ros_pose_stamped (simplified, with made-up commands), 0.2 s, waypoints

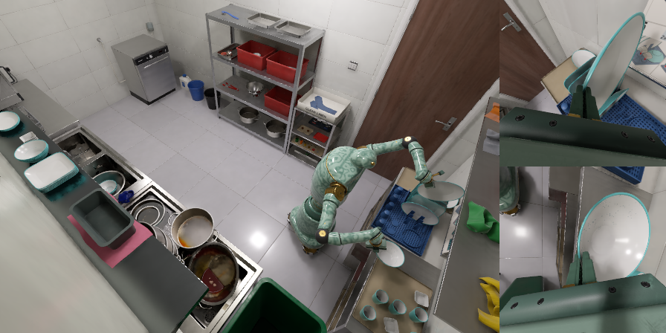R 479 -350 986, 35 19 -92, 85 34 40, 2. L 563 219 1189, 42 66 -62, 60 -72 -36, 3. Base. Camera 214 -1317 2499, -40 50 -76, 78 63 1
right_pose: {position: {x: 0.4789, y: -0.3504, z: 0.9860}, orientation: {x: 0.547, y: 0.812, z: 0.181, w: 0.094}}
right_gripper: {position: 0.0024}
left_pose: {position: {x: 0.5628, y: 0.2189, z: 1.1890}, orientation: {x: -0.870, y: -0.236, z: -0.320, w: 0.292}}
left_gripper: {position: 0.0026}
base: {forward: 0.0000, left: 0.0000, turn_left: 0.000}

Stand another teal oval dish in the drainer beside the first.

right_pose: {position: {x: 0.4787, y: -0.3503, z: 0.9868}, orientation: {x: 0.546, y: 0.812, z: 0.183, w: 0.095}}
right_gripper: {position: 0.0000}
left_pose: {position: {x: 0.5504, y: 0.1657, z: 1.1889}, orientation: {x: -0.869, y: -0.185, z: -0.317, w: 0.332}}
left_gripper: {position: 0.0000}
